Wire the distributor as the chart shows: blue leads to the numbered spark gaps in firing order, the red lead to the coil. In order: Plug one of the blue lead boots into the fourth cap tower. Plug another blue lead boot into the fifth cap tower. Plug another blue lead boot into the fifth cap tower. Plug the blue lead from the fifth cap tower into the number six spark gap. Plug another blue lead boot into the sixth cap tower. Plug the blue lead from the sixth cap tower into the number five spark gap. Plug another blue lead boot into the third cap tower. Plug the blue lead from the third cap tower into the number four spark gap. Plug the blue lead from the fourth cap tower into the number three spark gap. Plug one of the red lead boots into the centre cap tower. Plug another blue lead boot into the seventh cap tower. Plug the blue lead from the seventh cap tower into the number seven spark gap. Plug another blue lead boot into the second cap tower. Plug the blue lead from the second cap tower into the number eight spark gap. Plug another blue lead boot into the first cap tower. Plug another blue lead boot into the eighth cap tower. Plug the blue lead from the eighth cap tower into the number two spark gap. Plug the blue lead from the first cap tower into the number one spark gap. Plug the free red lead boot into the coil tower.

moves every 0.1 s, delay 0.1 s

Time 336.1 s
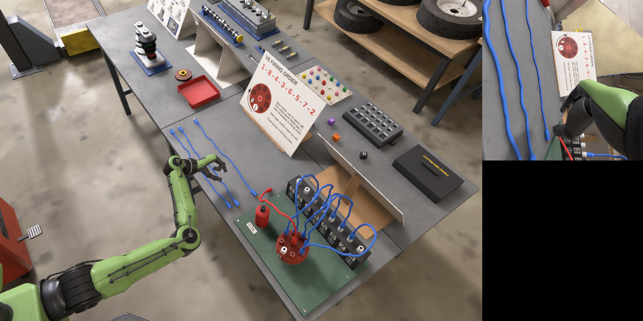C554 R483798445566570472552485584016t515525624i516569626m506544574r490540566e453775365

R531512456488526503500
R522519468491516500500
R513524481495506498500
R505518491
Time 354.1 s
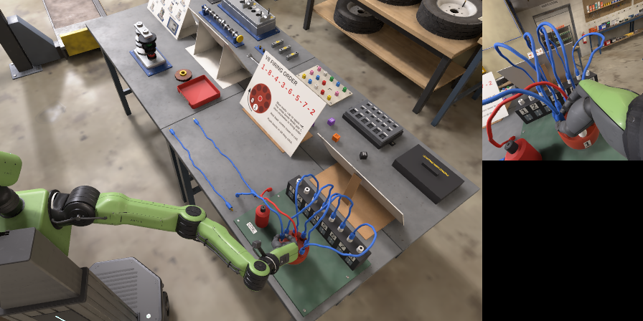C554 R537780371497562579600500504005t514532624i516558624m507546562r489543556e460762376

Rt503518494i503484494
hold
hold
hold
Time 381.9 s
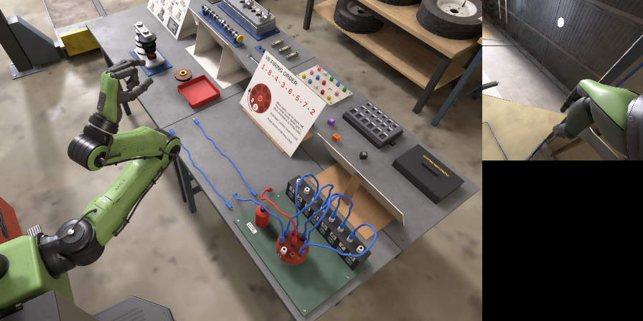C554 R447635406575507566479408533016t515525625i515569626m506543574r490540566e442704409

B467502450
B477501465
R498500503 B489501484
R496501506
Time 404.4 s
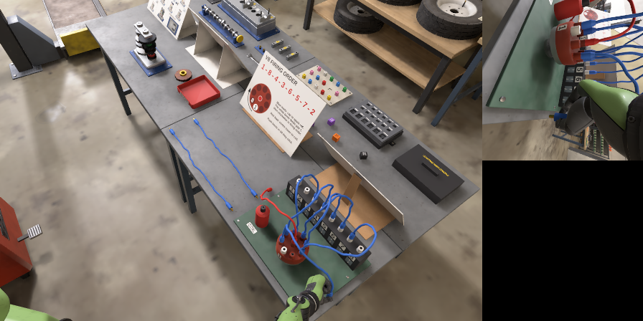C554 R574796327568573495501506600002t515535624i516560625m507545563r490543555e505712263

R499496497504491514500
R497494495504491513500
R495493493503491513500
R493491491503491513500
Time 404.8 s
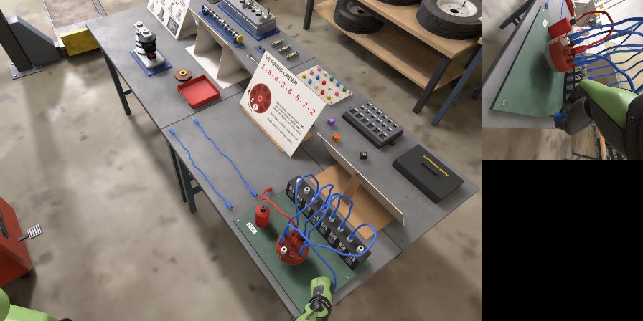C554 R573795326555583505489501599002t515535624i516560625m507545563r490543555e505713263

R492489489503491512500
R491488488504490512500
R490487487504488511500
R489486485505487509500
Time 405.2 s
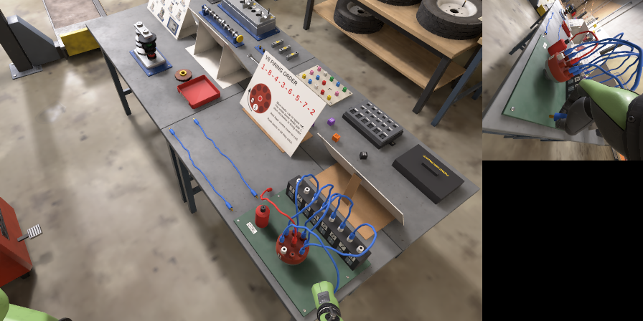C554 R570791322538591516476493597002t515535624i516560625m507545563r490543555e505713262

R488483484506486507500
R486483483508485505500
R486484483509484503500
R487486484510484500500
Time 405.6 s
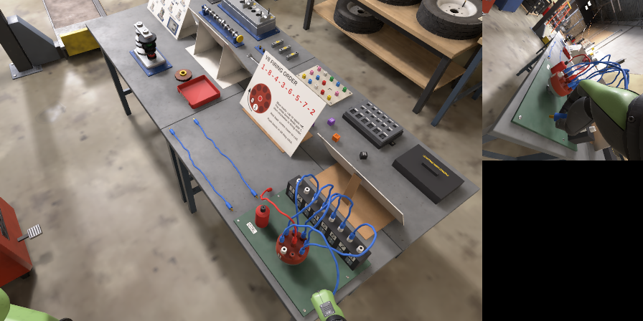C554 R564784316522592533456479587002t515535624i516560625m507545563r490543555e504717259

R488488486511485497500
R489490488512486495500
R490492490513487493500
R492494492513488491500
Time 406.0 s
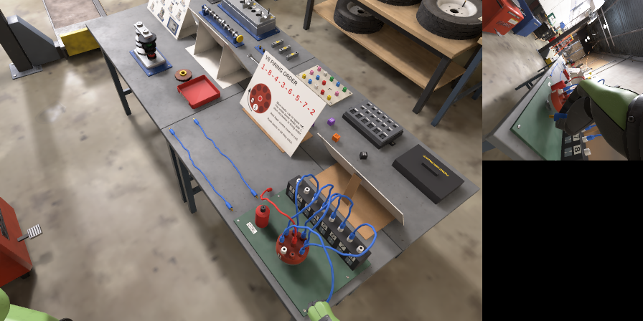C554 R560780311518585549440470574002t515535624i516560625m507545563r490543555e503721256

R494496494513489490500
R495498496512490489500
R496499498512491487500
R497500499512492486500
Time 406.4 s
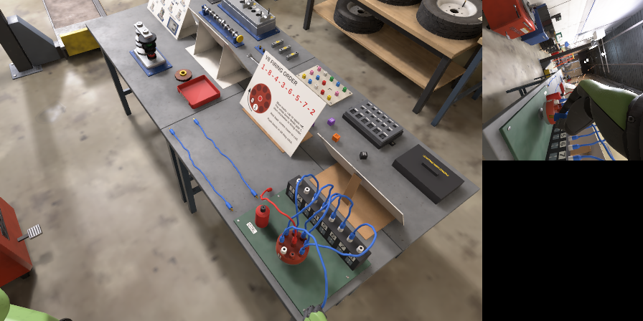C554 R557777309520570569423469555002t515535624i516560625m507545563r490543555e502726254

R498501500511493486500
R499502501509494485500
R500502502507494483500
R501502502504493483500
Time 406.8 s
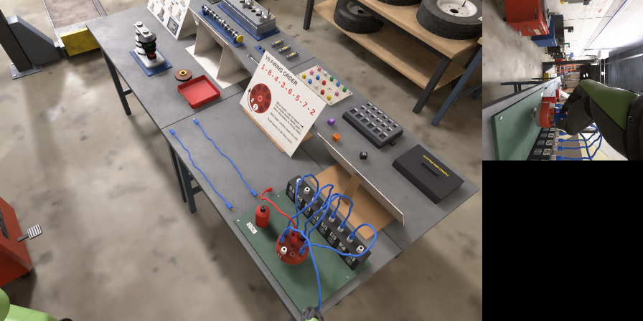C554 R557777309526554580412479543002t515535624i516560625m507545563r490543555e501729253

R502502502498493484500
R504500503492494487500
R505500505487497494500
R504499506486501501500
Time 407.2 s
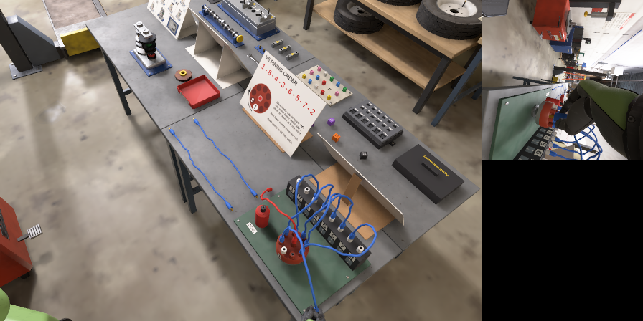C554 R558778310530551580406500535002t515535624i516560625m507545563r490543555e503724255

R503498504490504505500
R502498501495505506500
R501499499498504505500
hold
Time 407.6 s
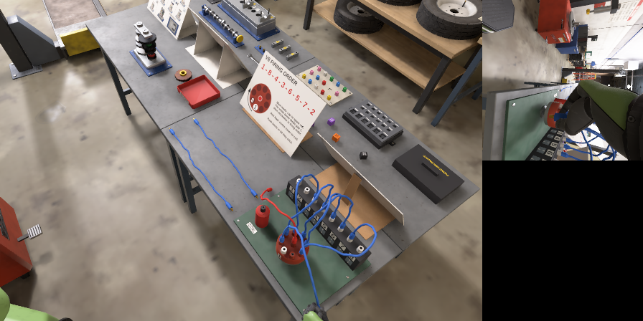C554 R559778311530562572408499539002t515535624i516560625m507545563r490543555e503721256

hold
hold
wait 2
R500500501
hold
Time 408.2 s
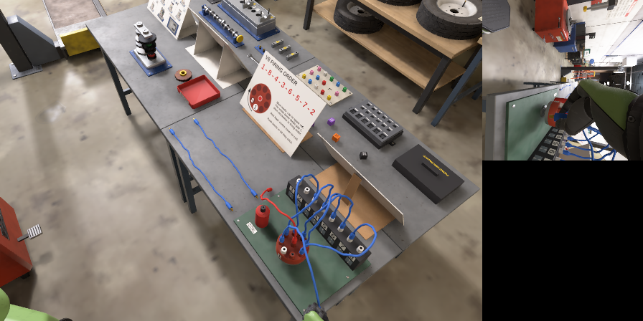C554 R559778311530563571408498540002t515535624i516560625m507545563r490543555e503721256

hold
hold
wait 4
B502500499
B509500496
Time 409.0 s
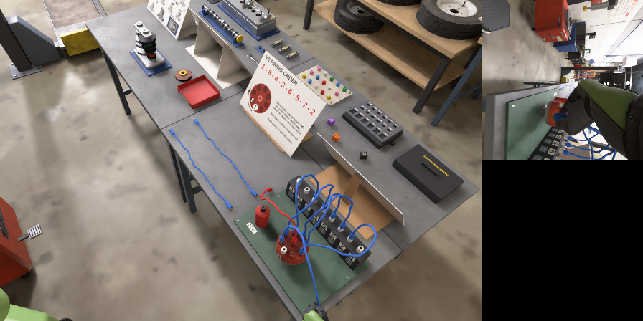C554 R559778311530563571408498540002t515535624i516560625m507545563r490543555e503721256

B518500492
B528500488
B538500484
B547499480
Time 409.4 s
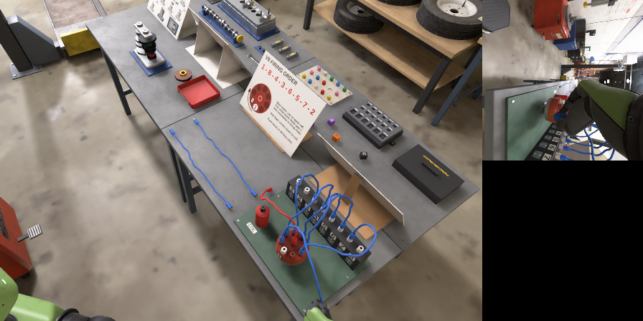C554 R562778314532563571410498543002t515535624i516560625m507545563r490543555e505721260

R500501501 B554499475
B559499473
B565498471
R501500500 B569498469
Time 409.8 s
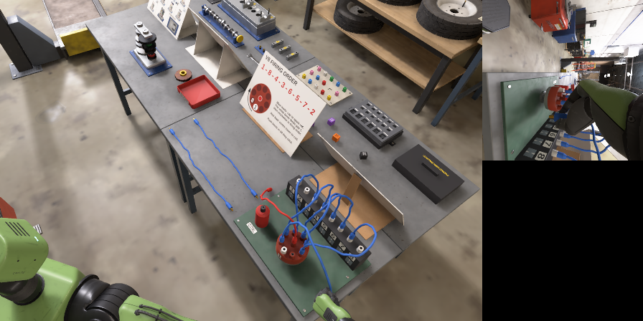C554 R571778323537563568413498549002t514535624i516560625m507545563r490543555e509721272

B572498468
B572498468
R500500501500500500500 B572498467
B570498469
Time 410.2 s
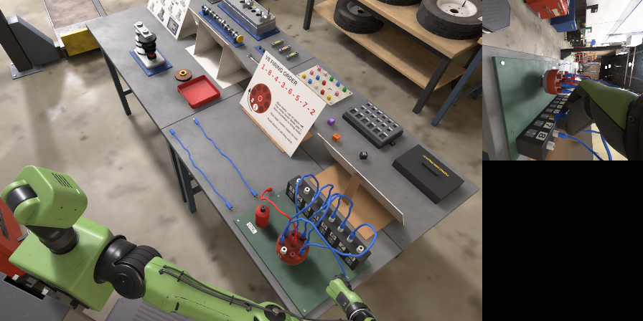C554 R584778333543563564418498557002t514535624i516560625m507545563r490543555e517721288

B567498470
B562498472
B556499475
B549499479
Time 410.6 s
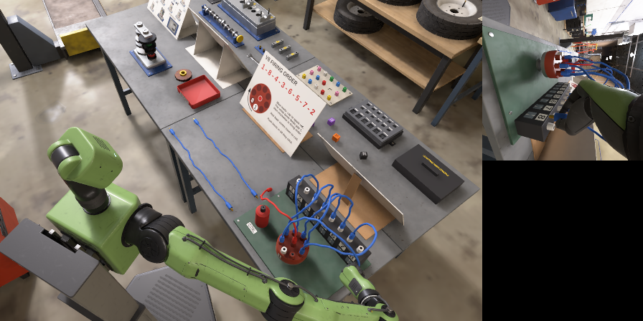C554 R597778343549563560424498564002t514535624i516560625m507545563r490543555e528721305

B541499482
R499499500 B532499485
B523499490
B513500495
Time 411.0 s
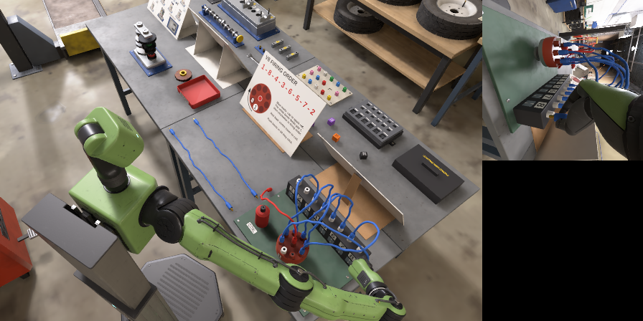C554 R603778346551563558426498568002t514535624i516560625m507545563r490543555e532721311

R499499499
hold
hold
hold
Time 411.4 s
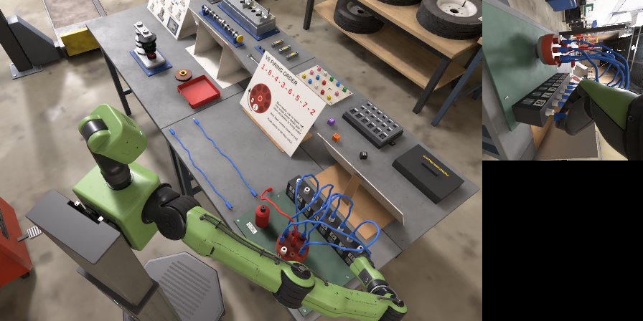C554 R604778347552563558427498568002t514535624i516560625m507545563r490543555e533721313

hold
hold
hold
hold
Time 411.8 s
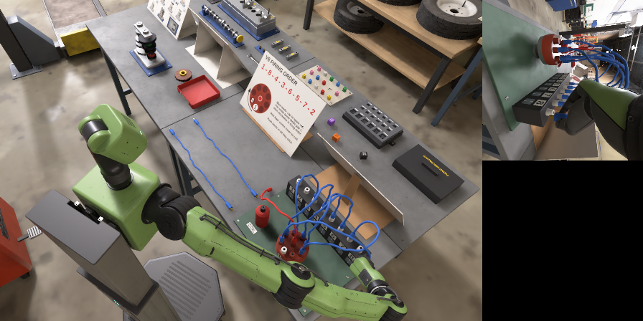C554 R604778347552563558427498568002t514535624i516560625m507545563r490543555e533721313

hold
hold
R507502510502504498500
R512503520505508497500
R509498532504506501500
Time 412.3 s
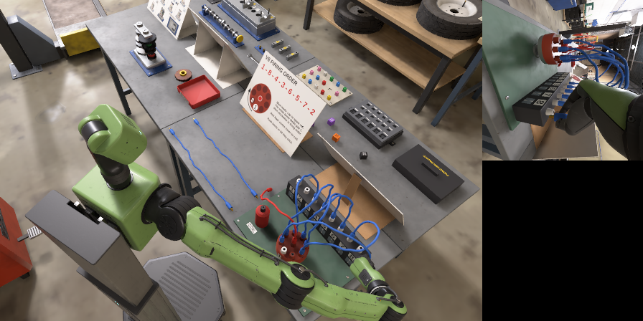C554 R605778348553562557428498569002t514535624i516560625m507545563r490543555e533721313

R501492537502502506500
R495496531499500507500
R492505520497499505500
R494507509497499503500
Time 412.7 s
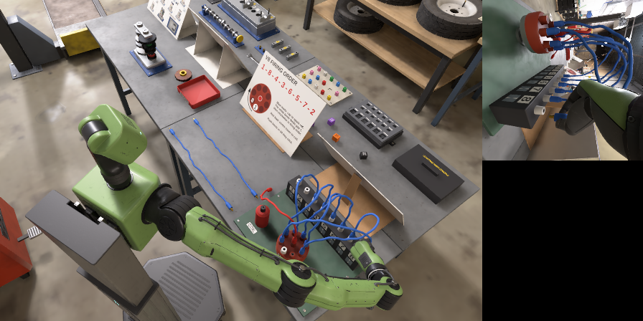C554 R607777361553563557432492573002t514535624i516560625m507545563r490543555e534719314

hold
hold
hold
hold
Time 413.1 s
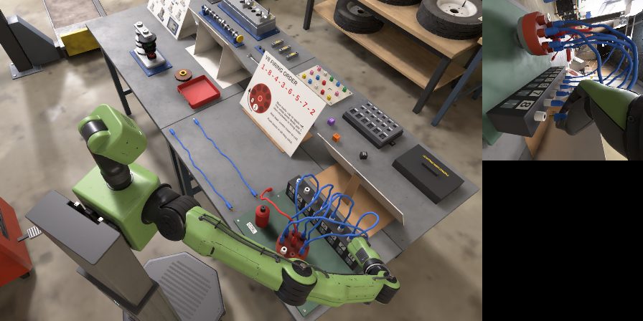C554 R605779363551566555432492572002t514535624i516560625m507545563r490543555e534718314

hold
R500500501
hold
hold
hold
hold
Rt507541477i509460476
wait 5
